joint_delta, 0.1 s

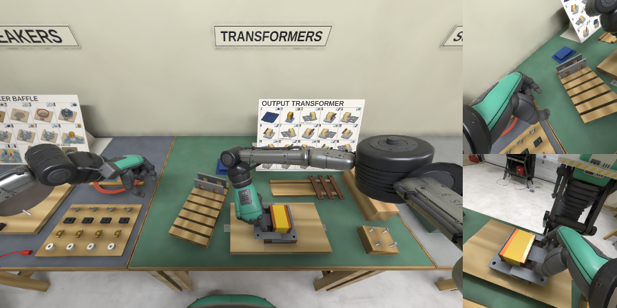R joints 76 16 -104 78 104 -104 -106, 341 -100 66, -1 -42 -91, -100 2 0, 20, tips 15 23 124, 16 70 125, 6 45 63, -10 43 56, -22 42 51. L joints -10 76 0 131 62 -52 31, 397 244 169, -4 -17 -98, -97 26 -1, 26, tips 15 -18 125, 15 -75 126, 6 -43 74, -10 -40 66, -22 -39 60. Torso joints 343. Base. Head 0 42. Camera 101 0 583, 72 0 -70, 0 -100 0

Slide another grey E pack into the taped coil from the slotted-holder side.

R501506500505499499499485t503519495i502482495m500500500r500500500l501499501 L500500500500500500500499t500500500i500500500m500500500r500500500l500500500 B500500500
